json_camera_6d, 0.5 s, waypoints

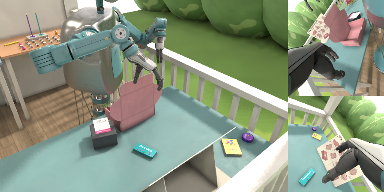R 14 -50 973, 2 83 55, 91 22 -36, 96, tips 15 -9 124, 21 103 125, 4 103 125. L 92 -233 1518, 1 84 55, -3 -55 84, 46, tips 15 -16 124, 21 -77 125, 4 -77 125. Base. Camera 1628, -2 -84 -55
{"right": {"position": [0.014, -0.050, 0.973], "rotation": [0.421, -0.507, 0.752, 0.907, 0.218, -0.361], "gripper": 0.096, "thumb": [0.015, -0.009, 0.124], "index": [0.021, 0.103, 0.125], "middle": [0.004, 0.103, 0.125]}, "left": {"position": [0.092, -0.233, 1.518], "rotation": [-0.999, 0.030, -0.019, -0.032, -0.548, 0.836], "gripper": 0.046, "thumb": [0.015, -0.016, 0.124], "index": [0.021, -0.077, 0.125], "middle": [0.004, -0.077, 0.125]}, "base": [0.000, 0.000, 0.000]}

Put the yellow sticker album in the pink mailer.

{"right": {"position": [0.013, -0.051, 0.973], "rotation": [0.421, -0.507, 0.752, 0.907, 0.215, -0.362], "gripper": 0.096, "thumb": [0.015, -0.009, 0.124], "index": [0.021, 0.102, 0.125], "middle": [0.004, 0.103, 0.125]}, "left": {"position": [0.092, -0.233, 1.518], "rotation": [-0.999, 0.029, -0.019, -0.032, -0.549, 0.835], "gripper": 0.046, "thumb": [0.015, -0.017, 0.123], "index": [0.021, -0.077, 0.125], "middle": [0.004, -0.078, 0.125]}, "base": [0.044, -0.015, 0.248]}
